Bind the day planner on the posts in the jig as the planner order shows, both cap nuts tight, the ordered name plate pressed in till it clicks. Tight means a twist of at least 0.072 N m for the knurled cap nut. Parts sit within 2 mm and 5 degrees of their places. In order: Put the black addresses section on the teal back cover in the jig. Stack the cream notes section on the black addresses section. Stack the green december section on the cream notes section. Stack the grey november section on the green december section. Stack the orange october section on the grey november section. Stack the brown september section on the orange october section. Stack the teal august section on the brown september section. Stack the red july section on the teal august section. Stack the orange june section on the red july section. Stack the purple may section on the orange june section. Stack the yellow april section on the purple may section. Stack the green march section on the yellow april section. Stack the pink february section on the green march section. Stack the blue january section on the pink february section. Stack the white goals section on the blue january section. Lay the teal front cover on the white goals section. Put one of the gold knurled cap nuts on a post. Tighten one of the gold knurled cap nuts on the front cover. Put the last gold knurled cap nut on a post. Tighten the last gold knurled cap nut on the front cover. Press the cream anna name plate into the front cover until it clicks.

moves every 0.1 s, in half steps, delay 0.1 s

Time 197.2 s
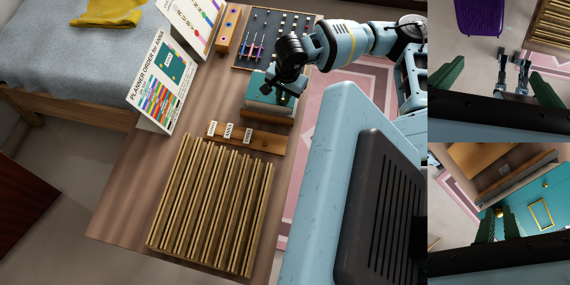C563 R533732400499600500424499565015e609683409 L490665234501600499528500596110e518621163

R500502500499606499500
R500502500499604499500e499496501
R500502500499604499500
R500502500499606499500
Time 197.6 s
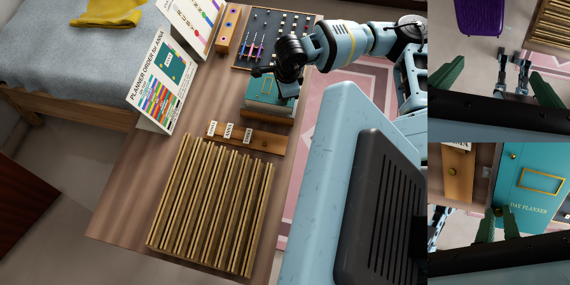C563 R533732400500600501492499600015e609683409 L490665234501600499528500596110e518621163

R500502500499606499500
R500502500499606499500
R500502500499606499500
R500502500499606499500
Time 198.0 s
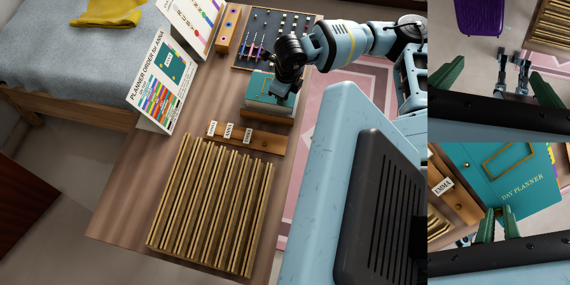C563 R533732400500600501565499576015e609683409 L490665234501600499528500596110e518621163

R500502500499604499500
R500502500499604499500
R500502500499604499500
R500502500499606499500
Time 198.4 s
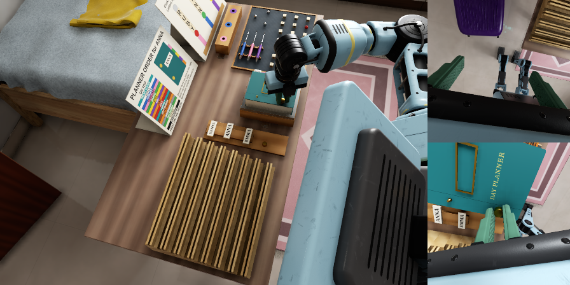C563 R533732400500600500600500509015e609683409 L490665234500600499528500596110e518621163

R500502500499606496500
R500502500499606496500
R500502500499598499500
R500502500500562500500
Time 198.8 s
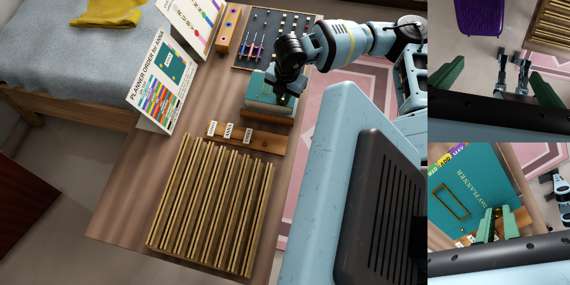C563 R533732400500600500577500436015e608684409 L490665234500600499528500596110e518621163

hold
R500502500500504500500
hold
hold
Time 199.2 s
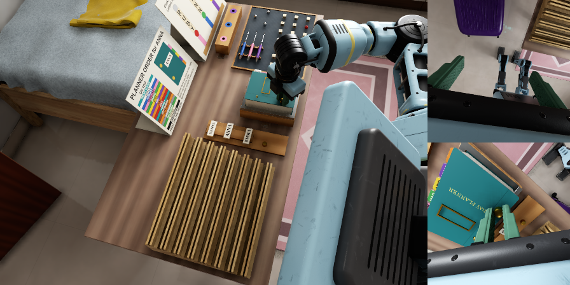C563 R533732400500600500556500417015e609684409 L490665234501600499528500596110e518621163

R500502500499498499510
R500502500499498499508
hold
hold
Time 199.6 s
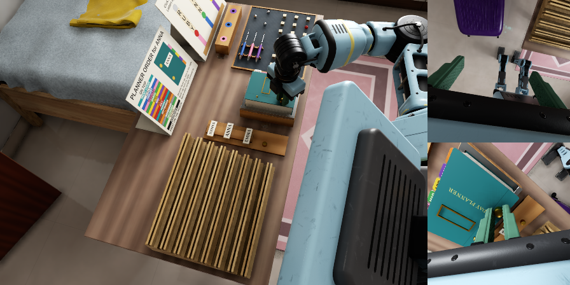C563 R533732400500600500556500417015e608684409 L490665234501600499528500596110e518621163

hold
hold
R500500500500492500500
R500498500501456501500
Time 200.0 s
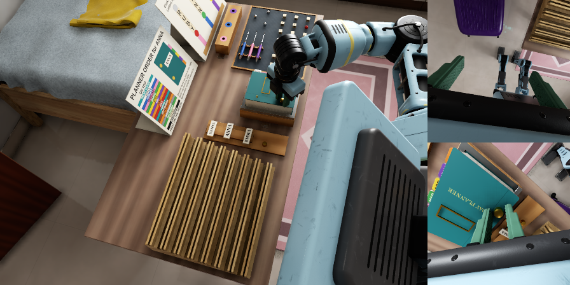C563 R533733400501600499557499418023e608684409 L490665234501600499528500596110e518621163

R500498500500416503500
R500500500500394503500
R500500500501390501500e501494501
R500500500501392501500
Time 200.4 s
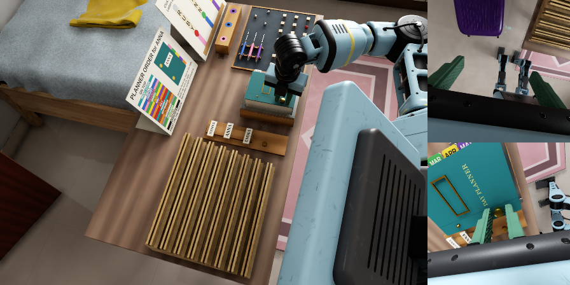C563 R533732400500600500594500466023e609684409 L490665234500600499528500596110e518621163

R500498500501392501500
R500502500500392500500
R500500500500390503500
R500500500500390503500
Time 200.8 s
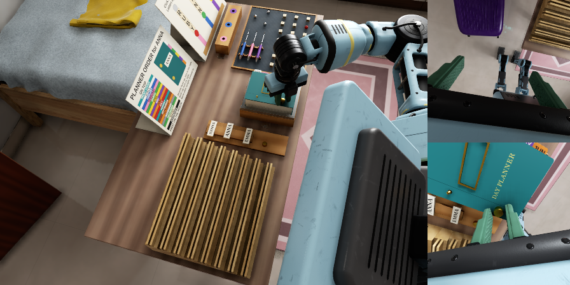C563 R533732400501600500590499544023e608683409 L490665234501600499528500596110e518621163

R500500500501392501500
R500500500501392501500
R500500500501392501500
R500500500501392501500
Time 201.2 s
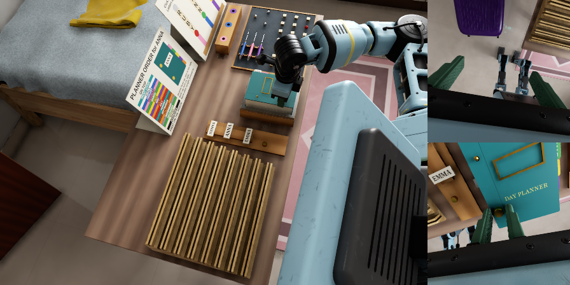C563 R533732400500600501530499595023e609683409 L490665234501600499528500596110e518621163

R500500500499392501500
R500500500499390501500
R499500501501390501500
R500500500501392501500
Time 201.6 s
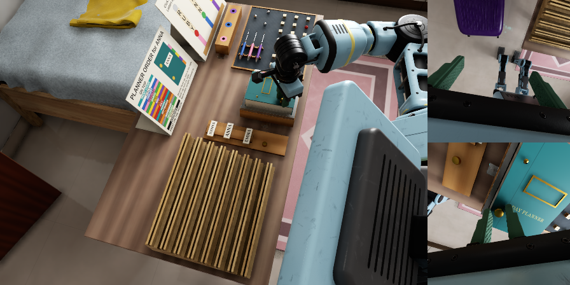C563 R533732400500600500452500588023e609683409 L490665234501600499528500596110e518621163

R500500500501392501500
R500500500500390503500
R500500500499390501500
R500500500500392500500
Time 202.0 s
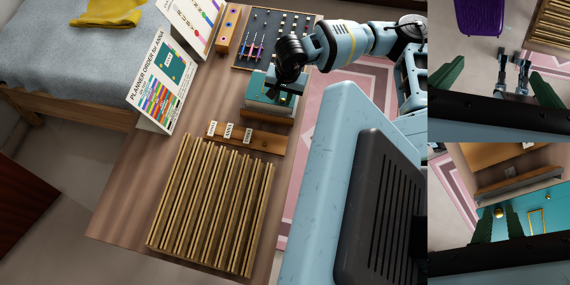C563 R533732400499600500404499526023e609683409 L490665234501600499528500596110e518621163

R500500500501392501500
R500500500501390501500
R500500500501390501500
R500500500500392500500
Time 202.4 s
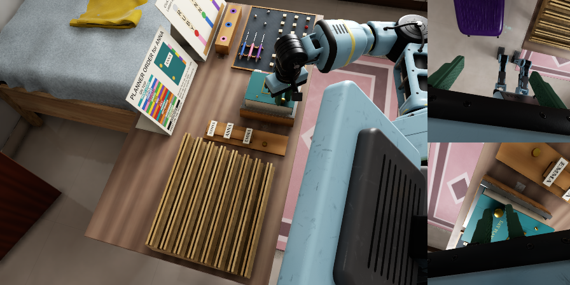C563 R533732400500600500414500448023e609683409 L490665234501600499528500596110e518621163

R500500500499400501500e500492503
R500500500499436501500
R500498500501476501500
hold
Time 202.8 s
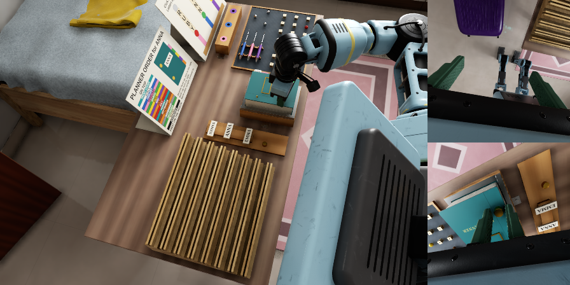C563 R533732400500600499457499410023e609683409 L490665234501600499528500596110e518621163

hold
hold
R500500500500500500490
hold
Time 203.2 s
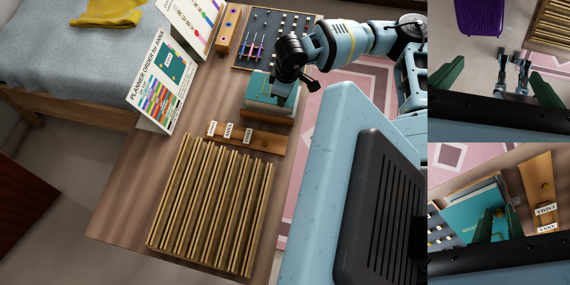C563 R533732400500600500457500410022e609683409 L490665234501600499528500596110e518621163

hold
hold
R500500500499524499497
R500500500499568499500
R500500500499598499500
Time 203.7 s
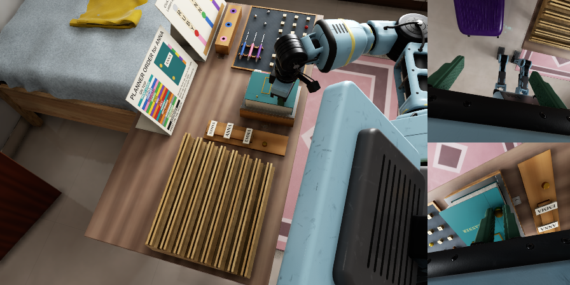C563 R533732400500600500451500413015e609683409 L490665234500600499528500596110e518621163

R500500500500608500500
R500500500501608499500
R500500500500608497500
R500500500499608499500
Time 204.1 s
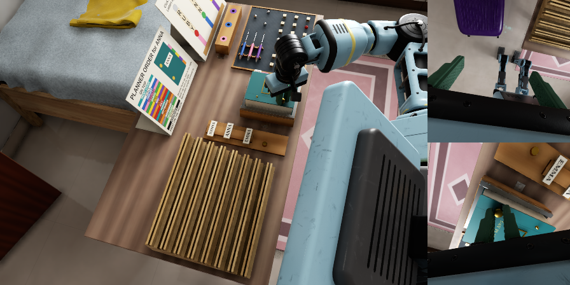C563 R533732400499600500405500470015e609683409 L490665234501600499528500596110e518621163

R500500500499610499500
R501500501499610499500
R501500501499610499500
R501500501501608499500
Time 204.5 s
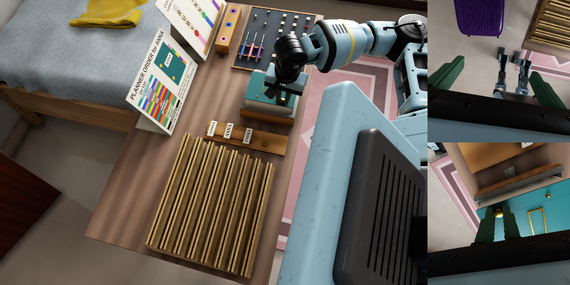C563 R533732400500600500412500548015e609683409 L490665234501600499528500596110e518621163

R500500500500608497500
R500500500500610497500
R500500500499610499500
R500500500500608500500
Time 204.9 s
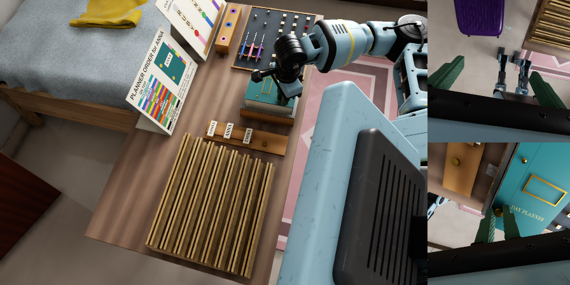C563 R533732400500600500474500597015e609683409 L490665234501600499528500596110e518621163

R500500500501608499500
R500500500500608497500
R500500500499610499500
R500500500499610499500
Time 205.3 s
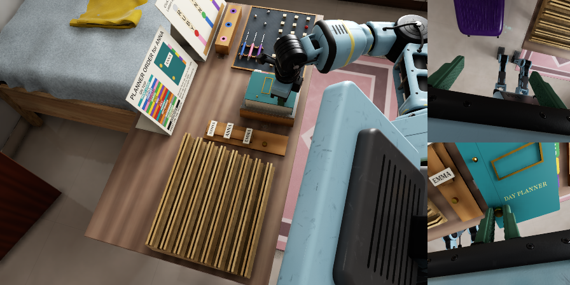C563 R533732400500600501551499586015e608684409 L490665234501600499528500596110e518621163

R500500500500608497500
R500500500500608497500
R500500500499608499500
R500500500500610500500
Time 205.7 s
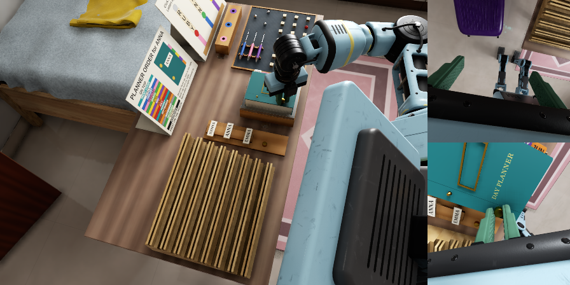C563 R533732400501600500597499522015e608684409 L490665234501600499528500596110e518621163

R500500500500610497500
R500500500500608497500e500492503
R500500500499608499500
R500500500500586500500
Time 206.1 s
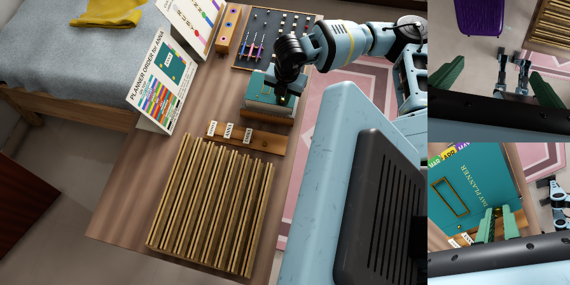C563 R533732400501600500584499445015e608683409 L490665234501600499528500596110e518621163

R500500500499542499500
hold
R500500500500500500500
hold
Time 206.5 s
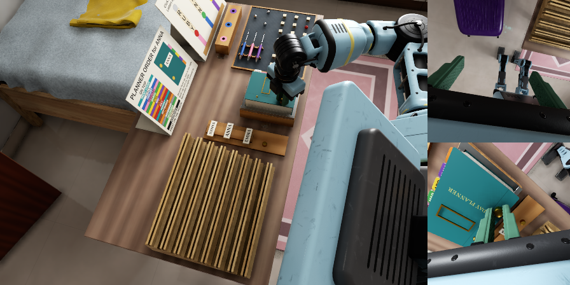C563 R533732400500600499557499418015e609683409 L490665234501600499528500596110e518621163

hold
R500500500500500500508
hold
hold
hold
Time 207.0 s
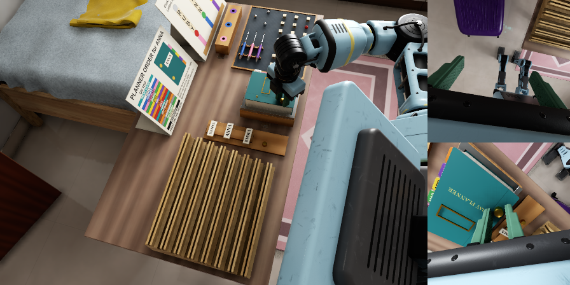C563 R533732400500600499557500418023e609683409 L490665234501600499528500596110e518621163

R500500500500476500500
R501500501500434500500
R500500500501402501500
R500500500501392501500
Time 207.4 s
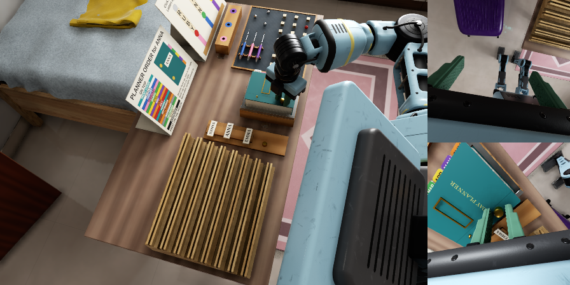C563 R533732400500600499573499432023e609683409 L490665234501600499528500596110e518621163

R500500500500392503500
R500500500500392503500
R500500500501392501500
R500500500501390501500
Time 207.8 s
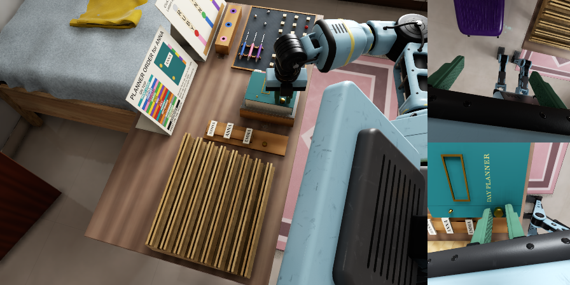C563 R533732400500600500600500505023e609683409 L490665234501600499528500596110e518621163

R500500500501390501500
R500500500501392501500
R500500500500392500500
R500500500499390501500
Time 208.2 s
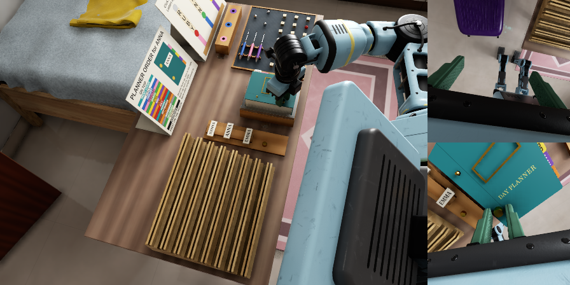C563 R533732400500600501565499576023e609683409 L490665234501600499528500596110e518621163

R500500500500390503500
R500500500501392501500
R500500500501392501500
R500500500500392503500
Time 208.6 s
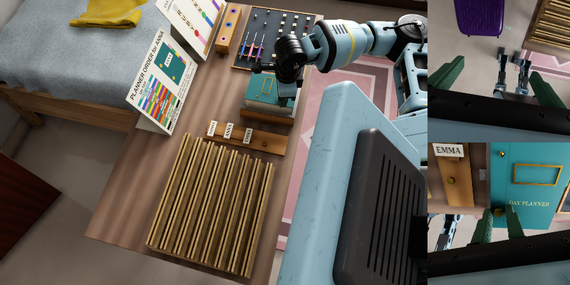C563 R533732400500600501491499600023e609683409 L490665234500600499528500596110e518621163

R500500500500392503500
R500500500501392501500
R500500500500390500500
R500500500500390500500
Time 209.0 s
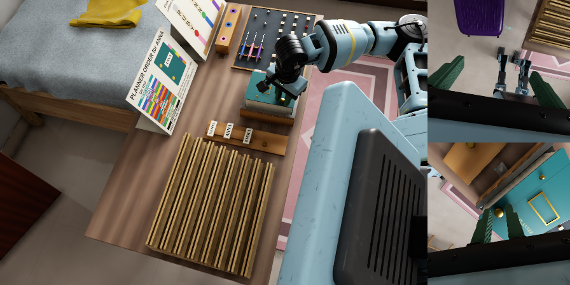C563 R533732400499600501422499562023e609683409 L490665234501600499528500596110e518621163

R500500500501392501500
R500500500500392503500
R500500500499390501500
R500500500501392501500
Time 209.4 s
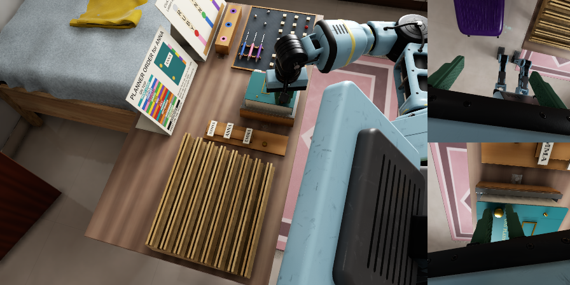C563 R533732400499600500401499487023e609683409 L490665234501600499528500596110e518621163

R500500500501392501500
R500500500501392501500
R500500500500414500500
R500500500500458500500
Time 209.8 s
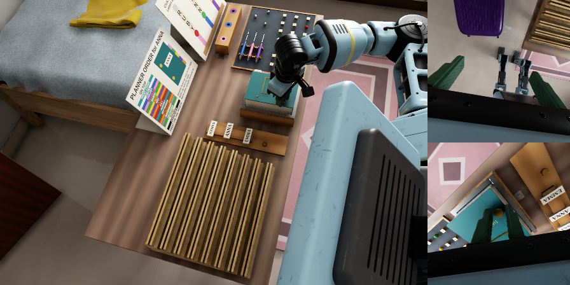C563 R533732400500600500441500419023e609683409 L490665234501600499528500596110e518621163

hold
R500500500500500500500
R500500500500500500490
hold
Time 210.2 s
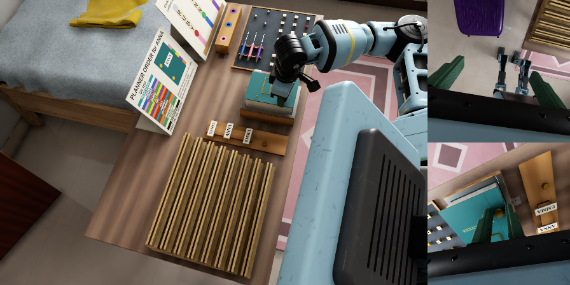C563 R533732400500600500457500410023e609684409 L490665234501600499528500596110e518621163

hold
hold
R500500500500508500500
R500500500500544500497
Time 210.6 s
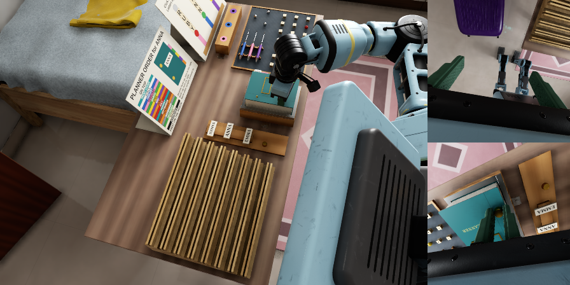C563 R533732400500600500457500410016e609684409 L490665234501600499528500596110e518621163

R500500500500584500500e501492501
R500500500499604499500
R500500500499608499500
R500500500500610497500
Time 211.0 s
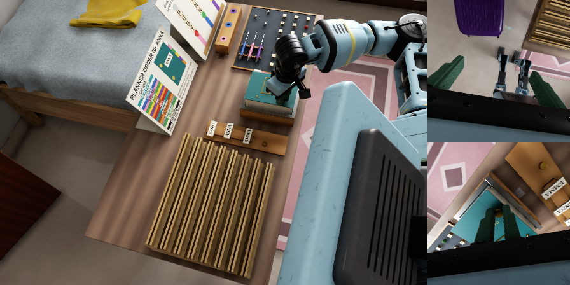C563 R533732400499600500418499443016e609683409 L490665234501600499528500596110e518621163

R500500500500610497500
R500500500499608499500
R500500500499608499500
R501500501499610499500
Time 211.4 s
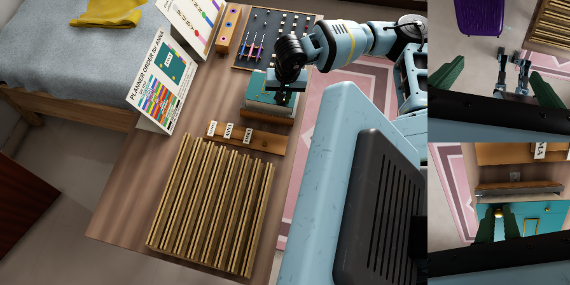C563 R533732400500600500402500519016e609683409 L490665234501600499528500596110e518621163

R501500501500610497500
R501500501500608497500
R500500500501608499500
R500500500501610499500
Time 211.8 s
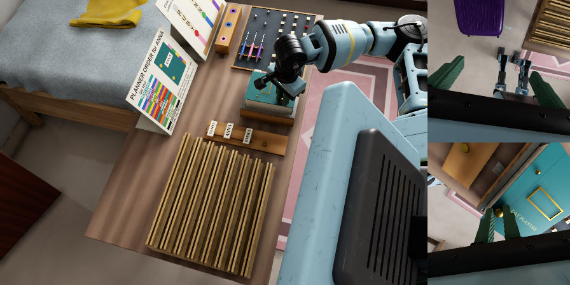C563 R533732400500600500446500584016e609683409 L490665234501600499528500596110e518621163

R500500500499610499500
R500500500499608499500
R500500500499608499500
R500500500500608497500
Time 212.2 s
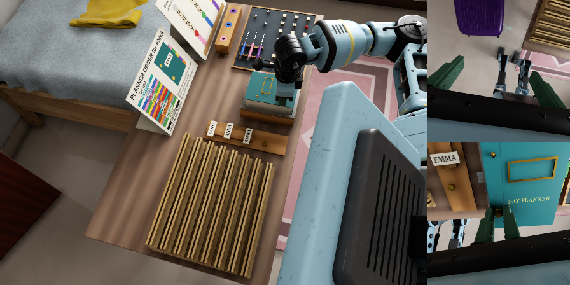C563 R533732400500600500524500597016e609684409 L490665234501600499528500596110e518621163

R500500500500608497500
R500500500500610497500e500490503
R500500500500610500500
R500500500500608500500
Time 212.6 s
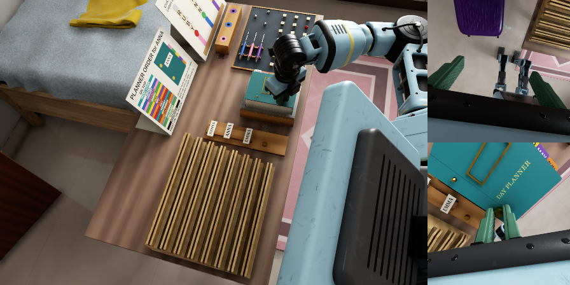C563 R533732400501600500587499550016e608683409 L490665234500600499528500596110e518621163

R501500499499608499500
R501500499500608497500
R501498499500608497500
R500498500499610499500
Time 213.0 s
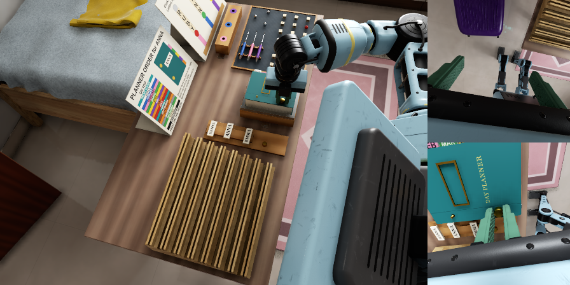C563 R533733400500600500596500473016e609683409 L490665234501600499528500596110e518621163

R500500500499602499500
R500500500499564499500
R500498500499524499500
hold
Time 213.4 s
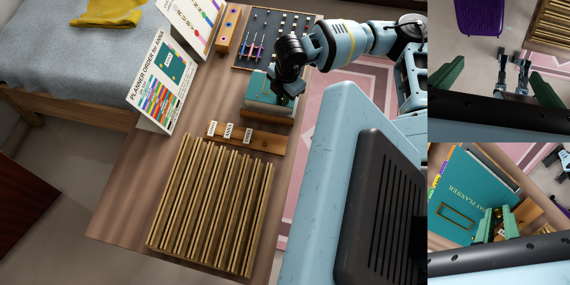C563 R533733400500600500558500419016e609683409 L490665234501600499528500596110e518621163

hold
hold
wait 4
R500498500500500500508
hold
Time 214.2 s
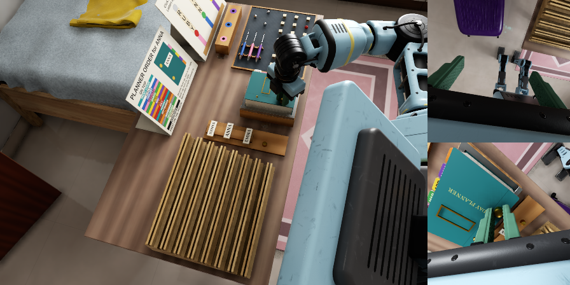C563 R533732400500600499557499418016e609683409 L490665234501600499528500596110e518621163

hold
hold
R500500500500476500500
R500500500501434501500
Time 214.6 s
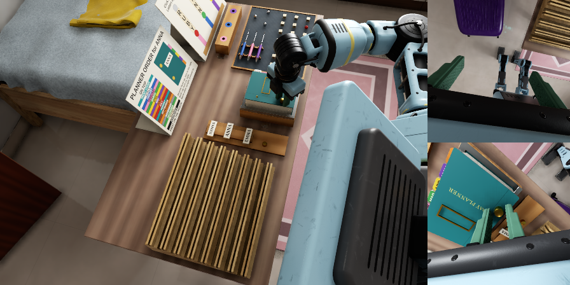C563 R533732400500600499558499419024e609683409 L490665234501600499528500596110e518621163

R500500500501406501500
R501500499501396501500
R500500500500394503500
R500500500499394501500
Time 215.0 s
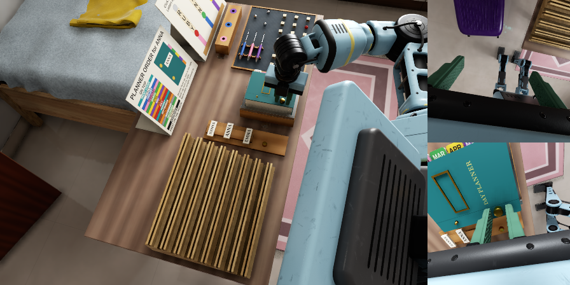C563 R533732400500600500596500474024e609683409 L490665234501600499528500596110e518621163

R500500500500394500500
R500500500501394501500
R500500500500394503500
R500500500500394503500
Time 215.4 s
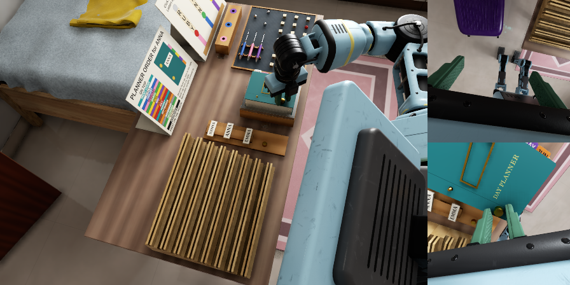C563 R533732400501600500587499550024e608683409 L490665234501600499528500596110e518621163

R500500500501394501500
R500500500501394501500
R500500500501394501500
R500500500500394503500
